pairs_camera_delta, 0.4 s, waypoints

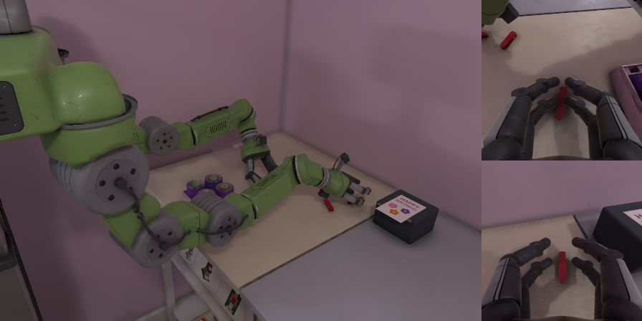R 358 91 1135, 81 27 52, 38 44 -82, 32, tips 18 -24 147, 18 24 146, -18 24 146, -18 -24 146. L 79 76 1177, 30 93 -23, -90 20 -38, 7, tips 18 12 147, 18 -11 147, -18 -12 147, -18 12 147. Base. Camera 654, 1 -88 -47

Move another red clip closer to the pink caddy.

R: position x=-1 y=+13 z=+7 rotation rx=+0.1 ry=+0.0 rz=+0.0 thumb thumb_x=+0 thumb_y=+1 thumb_z=+0 index index_x=+0 index_y=+0 index_z=+0 middle middle_x=+0 middle_y=+0 middle_z=+0 ring ring_x=+0 ring_y=+0 ring_z=+0 | L: position x=+0 y=+6 z=+3 rotation rx=+0.0 ry=+0.0 rz=-0.1 grip=+1 thumb thumb_x=+0 thumb_y=+0 thumb_z=+0 index index_x=+0 index_y=+0 index_z=+0 middle middle_x=+0 middle_y=+12 middle_z=-5 ring ring_x=+0 ring_y=-13 ring_z=-5 | base forward=+0 left=+0 turn_left=+0.0
